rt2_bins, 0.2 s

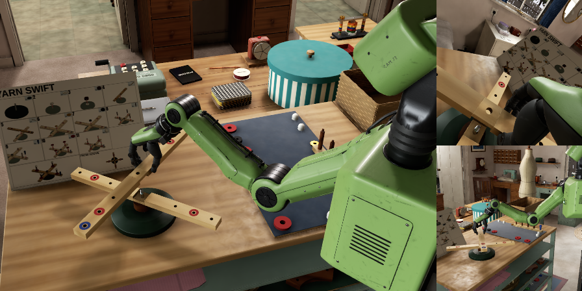R 683 -49 150, 0 5 -100, 98 21 1, 30, tips 16 25 124, 24 70 125, 7 69 125, -10 43 56. Base. Camera -59 593 947, 49 -63 -60, -79 -62 1

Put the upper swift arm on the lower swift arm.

0 127 127 114 127 127 126 215 128 128 128 128 128 128 128 128 128 128 128 128 128 128 128
